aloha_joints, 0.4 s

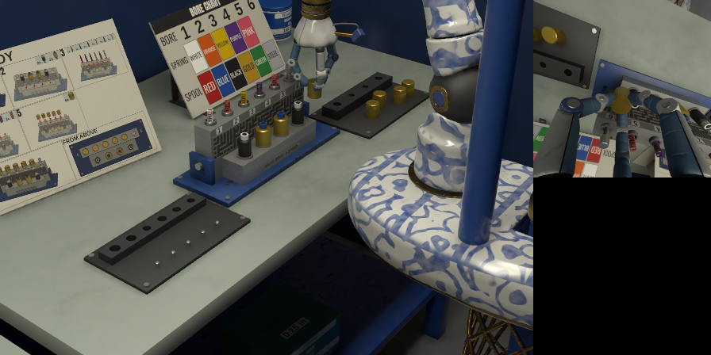R joints 20 18 5 114 -3 48 -93, 450 -112 150, 0 -1 -100, 18 98 -1, 23, tips 0 -20 146, 16 9 146, -17 10 146. Torso joints 542. Base. Camera -531 1280 938, 54 -67 -52, -78 -62 -1
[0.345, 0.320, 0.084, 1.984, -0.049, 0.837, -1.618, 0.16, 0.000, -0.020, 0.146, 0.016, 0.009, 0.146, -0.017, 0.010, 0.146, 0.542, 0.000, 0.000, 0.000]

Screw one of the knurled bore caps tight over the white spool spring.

[0.282, 0.304, 0.260, 1.912, -0.094, 0.936, -1.996, 0.06, 0.000, -0.001, 0.135, -0.009, -0.006, 0.129, 0.007, -0.005, 0.129, 0.542, 0.000, 0.000, 0.000]
